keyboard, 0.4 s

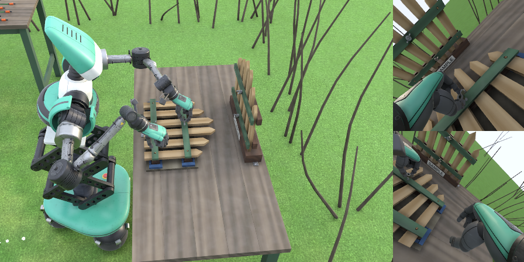R -133 1206 1130, 0 100 -1, 99 0 10, 24, tips 15 19 125, 15 74 126, 6 43 74, -10 41 66, -21 39 60. L -27 1310 1401, 0 100 -1, -99 0 14, 5, tips 15 -33 124, 15 -62 125, 7 -45 62, -10 -43 56, -21 -41 53. Base. Camera 1405, 2 70 71, 100 -2 0

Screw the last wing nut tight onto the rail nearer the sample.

R> x1 L> a2 f11 s2 l2 x5 little -1 1 1
